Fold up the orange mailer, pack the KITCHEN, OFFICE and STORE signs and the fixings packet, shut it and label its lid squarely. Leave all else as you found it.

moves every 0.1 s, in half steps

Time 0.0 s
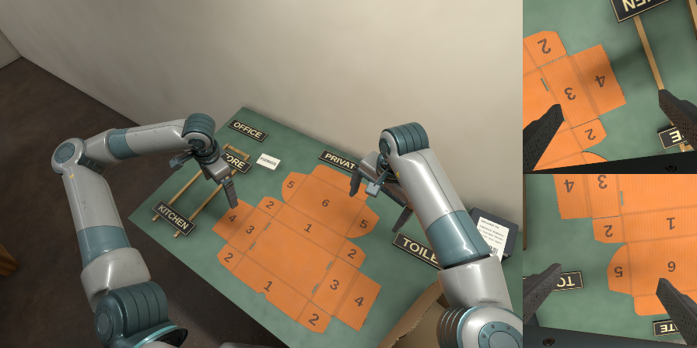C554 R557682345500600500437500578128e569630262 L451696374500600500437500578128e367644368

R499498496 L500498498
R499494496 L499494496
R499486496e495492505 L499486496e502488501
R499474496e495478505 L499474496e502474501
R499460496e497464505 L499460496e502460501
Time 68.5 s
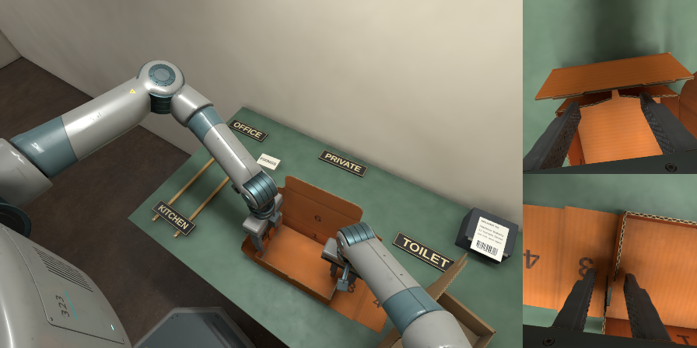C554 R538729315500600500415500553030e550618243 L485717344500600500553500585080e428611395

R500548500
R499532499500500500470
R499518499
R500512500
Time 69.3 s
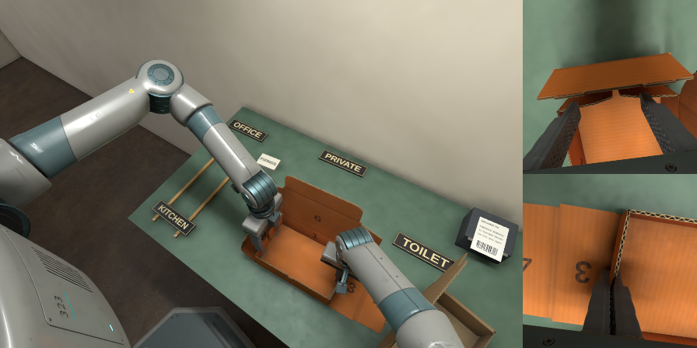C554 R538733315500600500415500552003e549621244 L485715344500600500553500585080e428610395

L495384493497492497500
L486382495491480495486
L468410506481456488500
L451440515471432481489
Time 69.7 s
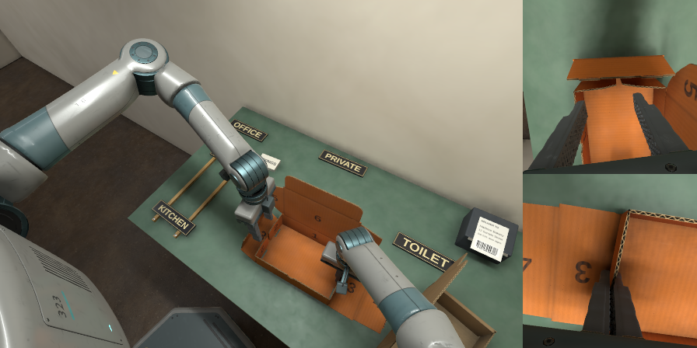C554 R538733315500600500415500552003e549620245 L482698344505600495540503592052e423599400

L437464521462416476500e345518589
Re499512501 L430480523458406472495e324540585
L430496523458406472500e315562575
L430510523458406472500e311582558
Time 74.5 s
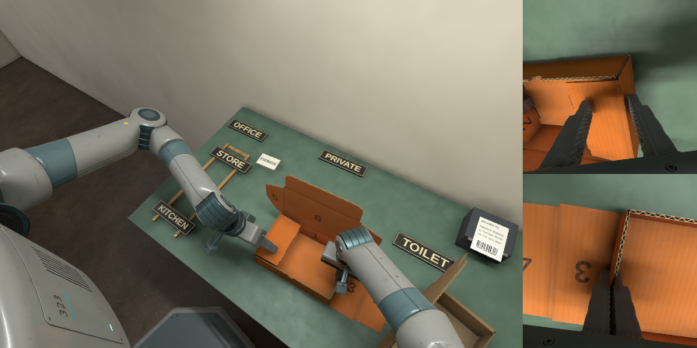C554 R538733315500600500415500552003e549621244 L485717337540592503422532554050e404648399

L496502502
hold
hold
hold
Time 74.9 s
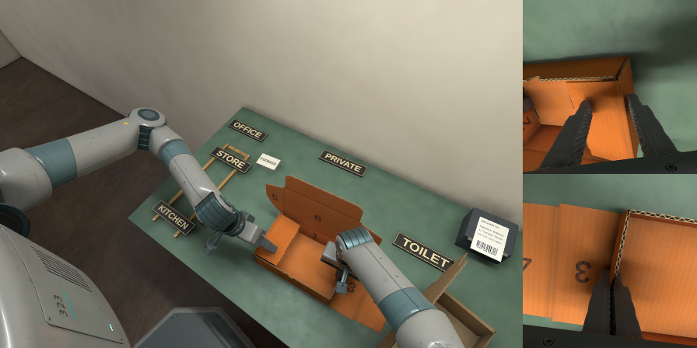C554 R538733315500600500415500552003e549621244 L484717337540592503422532554050e403648399

hold
L503514500509498514497
L504528498517496529495
L506542500524494539500
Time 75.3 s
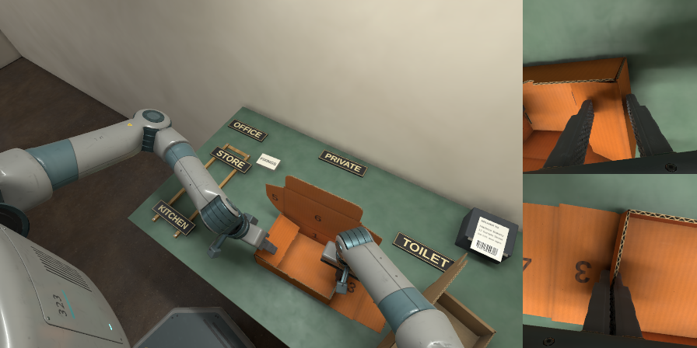C554 R538733315500600500415500552003e549621244 L485720337532594508419523554045e407648397

L503548500526494543495e603492437
L499552501523494534500e578502444
L499556501515496522497e549514455
L496550502e519518474
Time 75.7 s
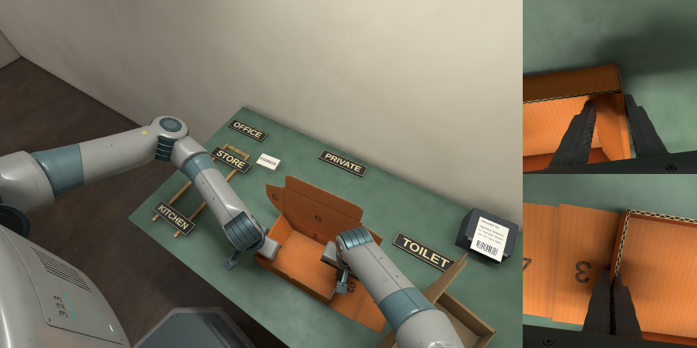C554 R538733315500600500415500552003e549621244 L484727337514597520415501553038e421648388

L497536500502500504494
L492520503
L489508506499500499480
L485502508499500499500
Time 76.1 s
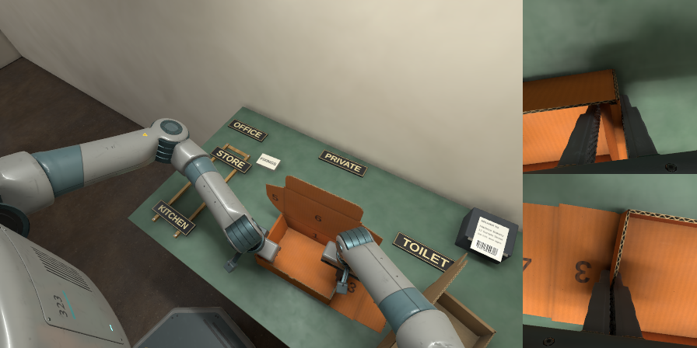C554 R538733315500600500415500552003e549621244 L483730338514597520415501553024e421649387

L486500509500500500490
L490500505501502501490
L493500505501502501491
L493500505501500501491
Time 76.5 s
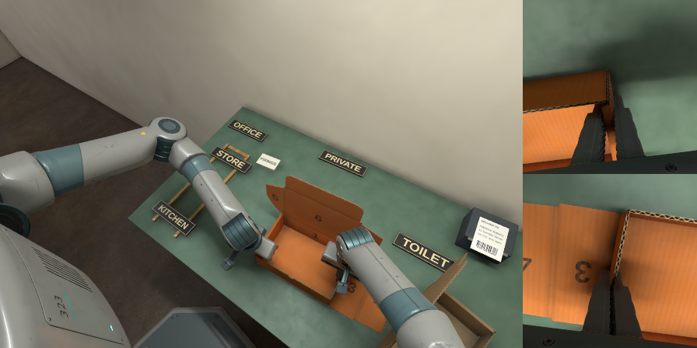C554 R538733315500600500415500552003e549621244 L482730339514597520415501553011e419649389

L499500501501500501495
L500500500501500501495
L500502500
L500512500
L500522500
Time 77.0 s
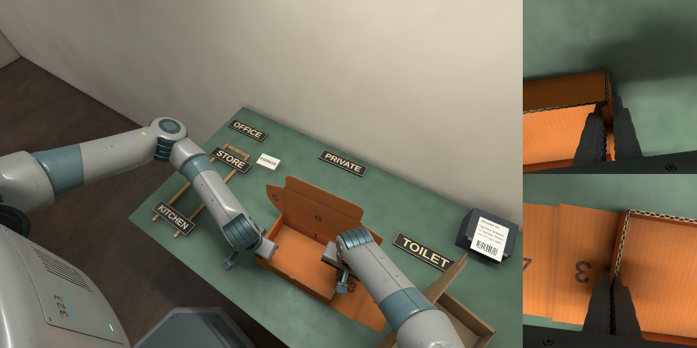C554 R538733315500600500415500552003e549621244 L481730339513597521415500553009e419649389

L500532500
L500540500
L500540500
hold
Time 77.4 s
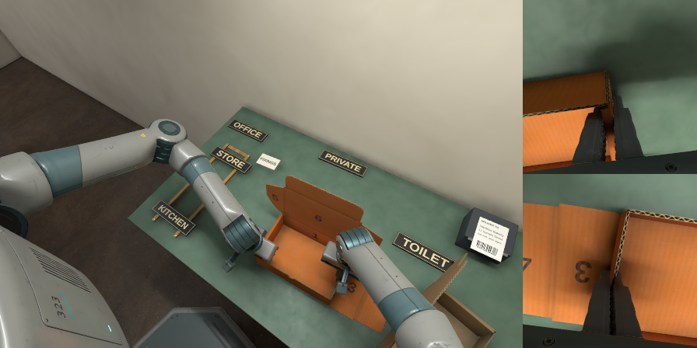C554 R538733315500600500415500552003e549621244 L482731339513597522415499553010e419650388

hold
hold
hold
hold
hold
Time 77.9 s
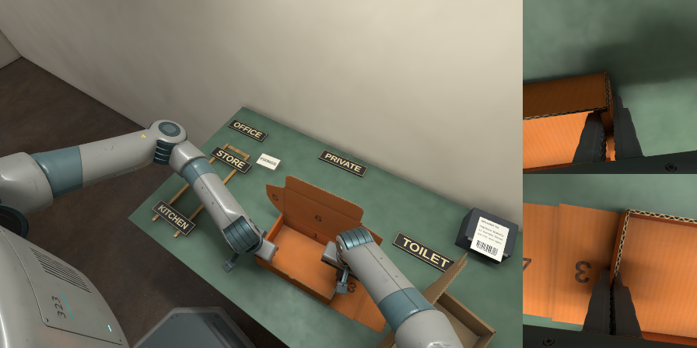C554 R538733315500600500415500552003e549621244 L482732339513597522415499553009e419651388

R497508497499500499527 L499512499
R497494497 L499500499
R498464493 L499498499
R491428495 L499498501
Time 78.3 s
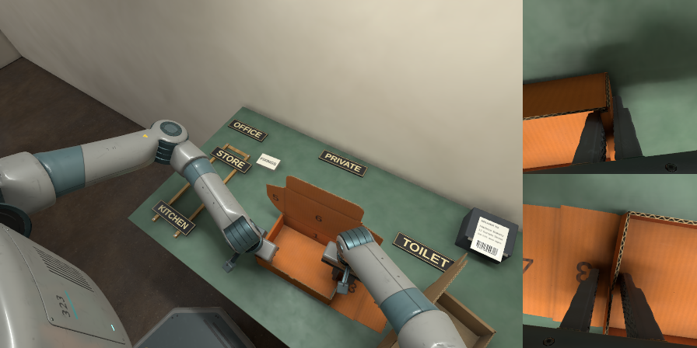C554 R539731315500600499415501552030e549620244 L482732339513597522415500553009e419651388

R493396502500502500500e511442483 L489498515497502500500
R492390509500504500492e508440494 L482498532
R506416514e504454501 L472498551499502501500e462480538
R529448513500504500490 L466498567500504500500e452478546
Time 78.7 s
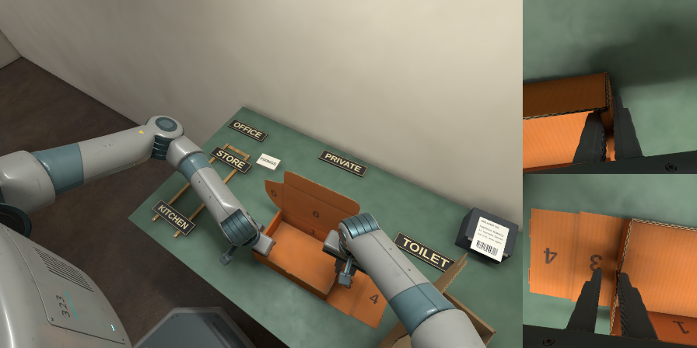C554 R539716316501600500416501554012e551611241 L479732344513597520416500554009e416650391

R550478508500504500500 L462500577500504500500e443474551
R561496504500506500495 L460500582500504500500e434476551
R564504501500506500500 L457500585500504500500e430476550
R561512502500506500495 L456500587500504500500e430474547
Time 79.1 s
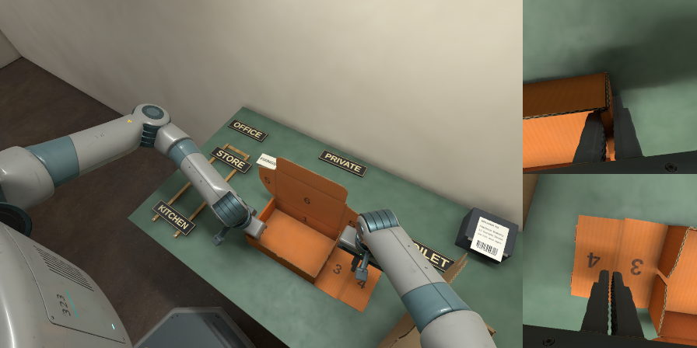C554 R548715317500600500417500556000e551610240 L473732357514597520418500557009e406646399

R547524508500506500500 L457500585500504500500
R530542514500506500500 L461498581500504500500
R514562521 L465500571500504500500
R501574523500504497500 L470500559
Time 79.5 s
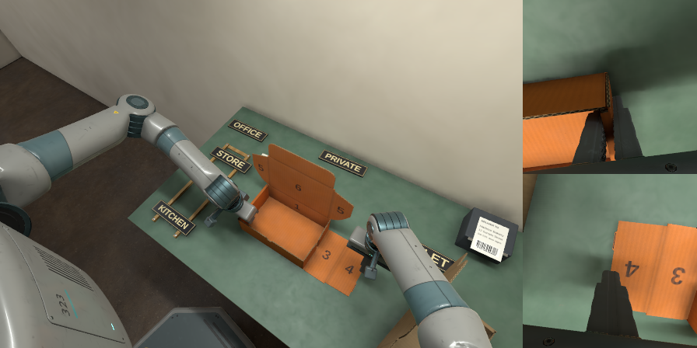C554 R553722319500600499419500558000e550614243 L468732370515597520419500559009e395642406

R495558517 L478500539
hold
R497512503 L495506506
L497510500
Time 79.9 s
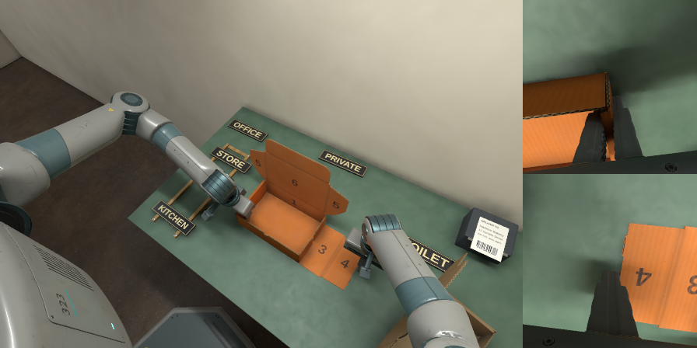C554 R553728321501600499419501559000e549619247 L466732374515597520419500559009e391641408

L499512499
hold
R499498501
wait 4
R499498499
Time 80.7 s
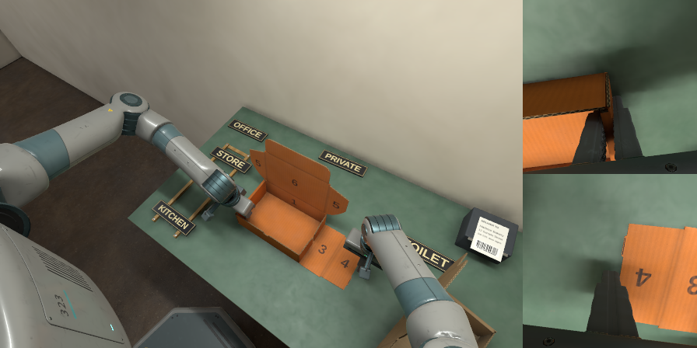C554 R553728321501600500419501559000e549619247 L466732374515597520419500559009e391641408

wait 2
R499498499e500488511
Re500472524
Re500460530
Re497452538
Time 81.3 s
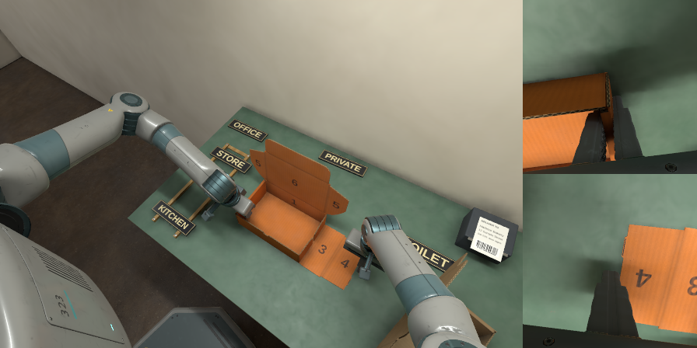C554 R553728321501600500419501559000e549615249 L466732374515597520419500559009e391641408

Re496450537
Re493446543
Re491450549
Re492460536
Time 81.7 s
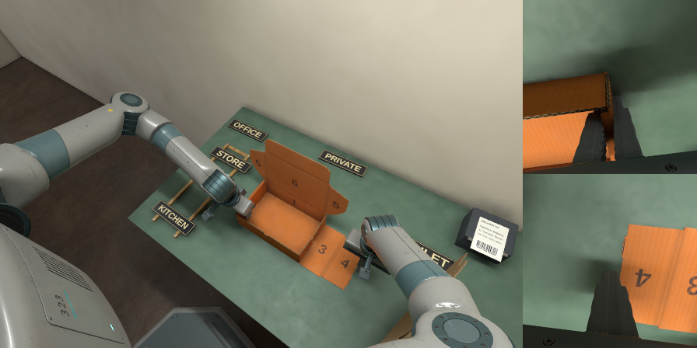C554 R553728321501600500419501559000e548607255 L466732374515597520419500559009e391641408

R500496500
hold
hold
hold
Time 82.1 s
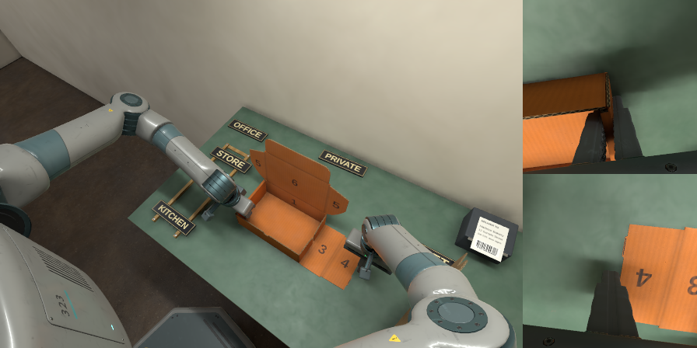C554 R553728321501600500419501559000e548604257 L466732374515597520419500559009e391641408

R499514499500500503500
R499528499e500544494
R499536499e500556492
R499534499e498552493
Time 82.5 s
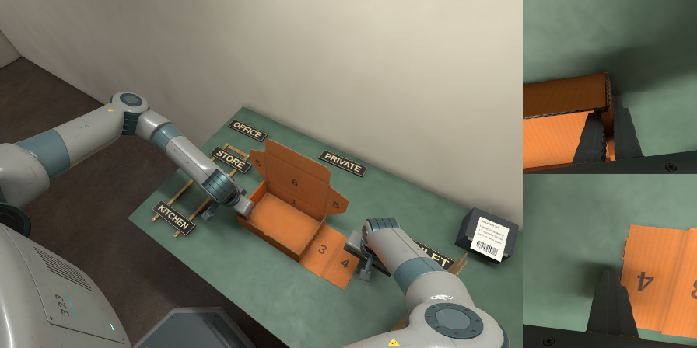C554 R553732321499600499419500559000e548608257 L466732374515597520419500559009e391641408

R497522500e498540496
R494510503e498530496
R490502507e498522496
R485498511e498522496
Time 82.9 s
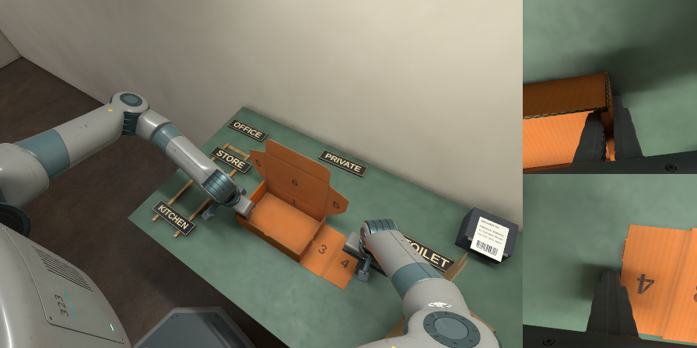C554 R552734321500600500419500559000e548613255 L466732374515597520419500559009e391641408

R486486509e501516487
R489470506501500501500e504502484
R488458508509500511500
R482452511514500521500
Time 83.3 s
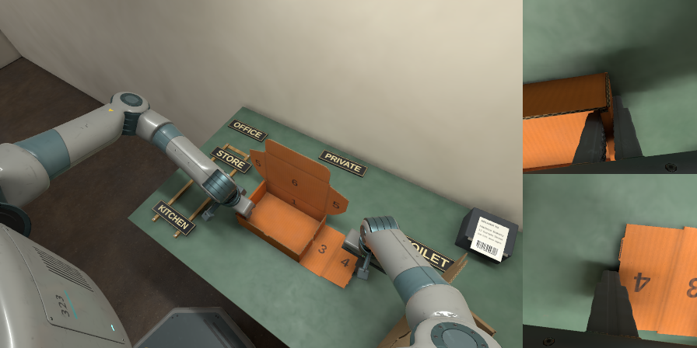C554 R552730322498600501420498560000e548614252 L466732374515597520419500559009e391641408

R477450514521500530500
R472450518524498533500
R466456523526498534500
R462464527524500533500
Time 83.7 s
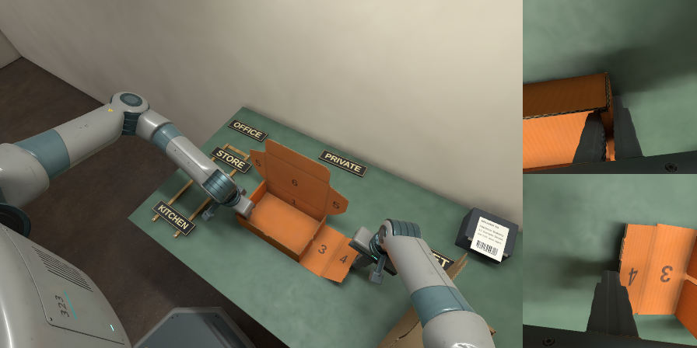C554 R549723324481597513421477558000e550614243 L466732374515597520419500559009e391641408

R456482530521500527500
R455504532516500521500
R455528532511500515500e492536517
R460542529
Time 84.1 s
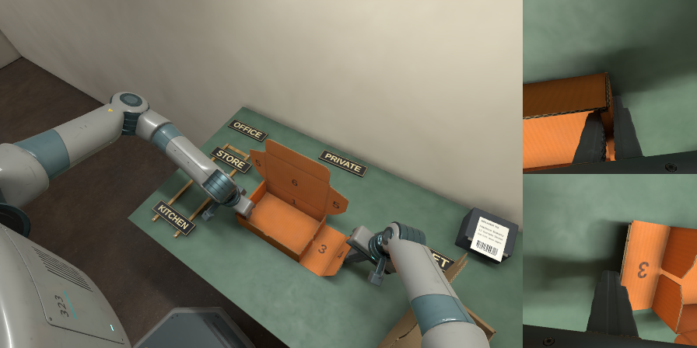C554 R542723329471593521425464555000e550619241 L466732374515597520419500559009e391641408

R467546524503500506500
R472544518503500503500
R478514512
R477480514501500501510
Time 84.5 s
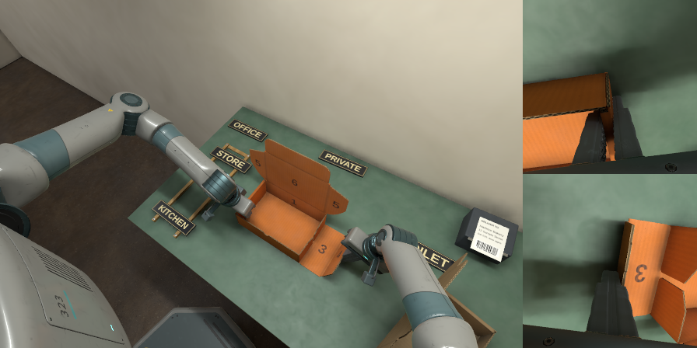C554 R540728331470593522426462555000e549623243 L466732374514597520419500559009e391641408

R470458518503500503508
R460442526506498508516
R456442530509498511500
R445452536511498515519
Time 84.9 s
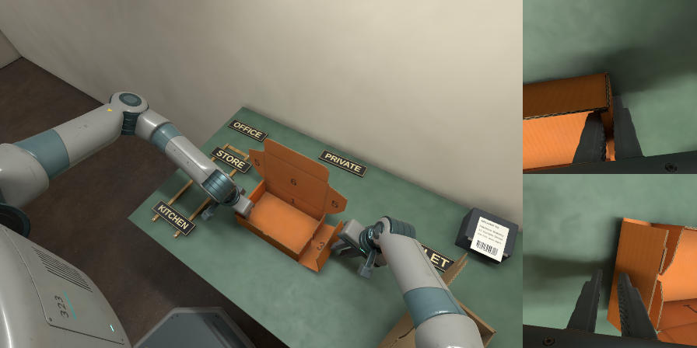C554 R535720334467592524426460554035e549619243 L465732374514597520419499559009e390641408

R455468529509500514500e499502504
R457476529508500512511e498502509
R455484529507500510500e496508516
R449492532507500507506e495510520
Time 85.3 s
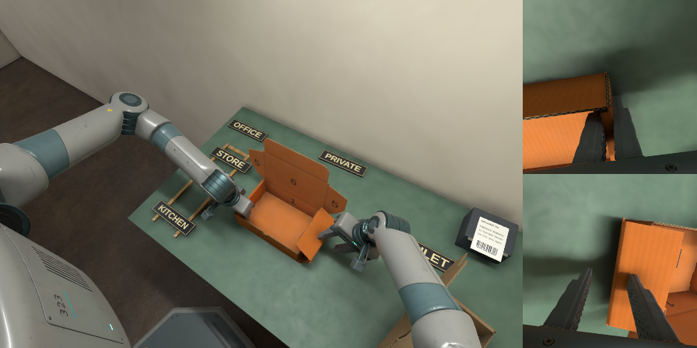C554 R529716339462588528429453552054e549619244 L465732374514597520419499559009e391641408

R446494529507500504500e497504519
R444496522508502497500e499494513
R444496514511504488500
R441496503512506478500
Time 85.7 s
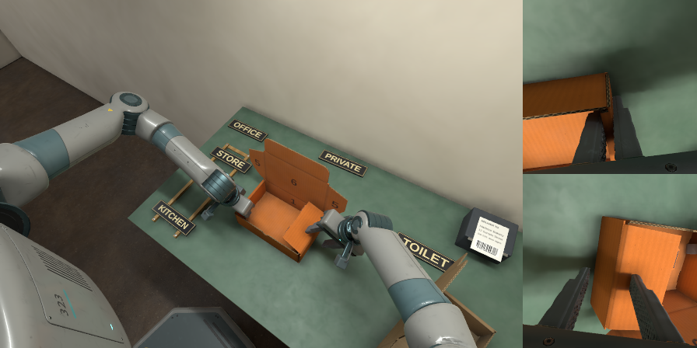C554 R520716343465588533429452551054e549618245 L465732374514597520419500559009e391641408

R446498491511506470500
R450500484510506466495
R457506482506506467500
R467510486500504470500
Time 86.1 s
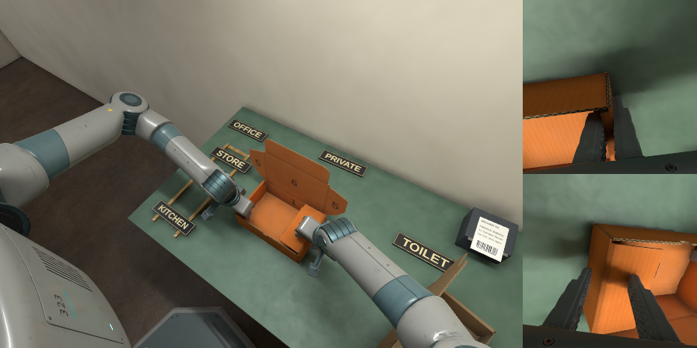C554 R513716341482591538423463552049e550611246 L466732374514597520420500559009e391641408

R480508492498504479500
R490506496498502487500
hold
hold
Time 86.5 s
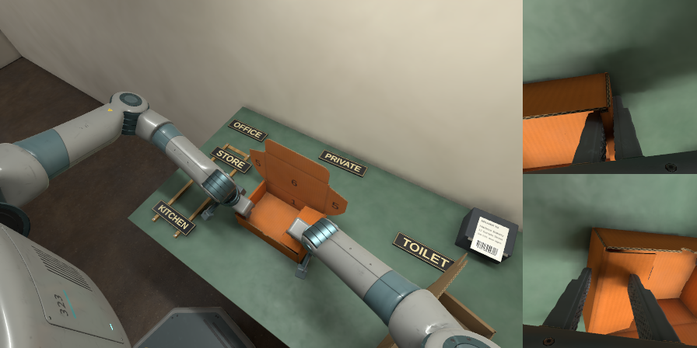C554 R511717340489592537421469553049e549611248 L466732374514597520420500559009e391641408

hold
hold
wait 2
R496516499491502486497e492500539
R492530500482506475500e481502577
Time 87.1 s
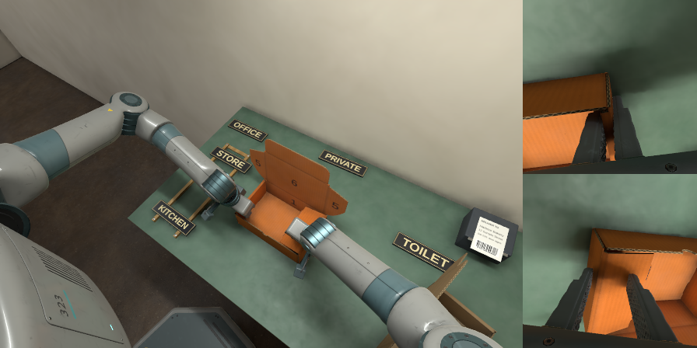C554 R511718340491593536421472554046e549611249 L466732374514597520420500559009e391641408

R492544500473508464500e468512609
R496550499471508460493e461516616
R501554499476506467500
R501558499485504478497
